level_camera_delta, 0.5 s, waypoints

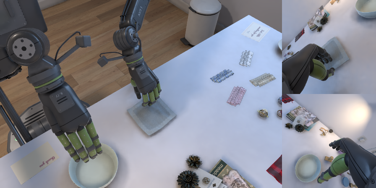R -137 505 288, 0 100 0, 61 0 -79, 96, tips 15 -12 123, 21 106 124, 4 106 125, -13 107 122, -28 104 102. L 0 702 533, 1 100 1, -58 0 81, 21, tips 15 -30 123, 21 -65 125, 4 -67 125, -12 -68 122, -28 -70 109. Camera 1484, 0 78 62, 100 1 0

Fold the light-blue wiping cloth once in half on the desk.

R500500500 L499513500499501500505t500504501i500497501m500499501r500500500l500500500
